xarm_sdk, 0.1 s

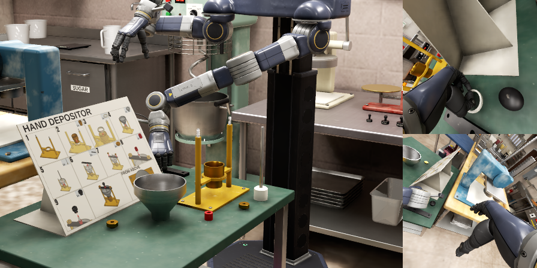R 483 -240 1124, 0 0 -100, 100 0 0, 96, tips 15 -12 123, 21 106 124, 4 106 125, -13 107 122, -28 104 102. L 620 13 788, 0 1 -100, -67 -74 -1, 0, tips 18 -37 106, 19 -52 108, 7 -45 65, -10 -41 58, -22 -41 53. Base. Camera 1849 1377 1419, -70 -66 -26, -69 73 0
right.set_servo_cartesian([482.9, -239.9, 1124.0, 179.8, 0.0, 89.9])
right.set_gripper_position(850)
right.move_thumb(15.0, -12.0, 123.1)
right.move_index(21.1, 105.7, 124.2)
right.move_middle(4.0, 106.3, 125.3)
right.move_ring(-12.5, 106.7, 121.6)
right.move_little(-28.1, 104.4, 102.2)
left.set_servo_cartesian([620.2, 12.7, 787.8, -179.7, 0.2, -41.8])
left.set_gripper_position(0)
left.move_thumb(17.6, -37.0, 106.2)
left.move_index(19.0, -51.7, 108.4)
left.move_middle(6.6, -44.5, 64.8)
left.move_ring(-10.3, -41.4, 57.7)
left.move_little(-21.6, -41.1, 52.6)
base.move(0.0, 0.0, 0.0)

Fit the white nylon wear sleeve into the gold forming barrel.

right.set_servo_cartesian([482.7, -240.0, 1124.1, 179.8, 0.0, 89.9])
right.move_thumb(14.9, -12.0, 123.1)
left.set_servo_cartesian([619.8, 5.6, 811.9, -179.7, 0.3, -41.6])
left.move_thumb(18.0, -40.8, 104.7)
left.move_index(19.7, -47.7, 106.0)
left.move_middle(6.6, -44.5, 64.6)
left.move_ring(-10.5, -41.7, 57.4)
left.move_little(-21.2, -41.0, 52.7)
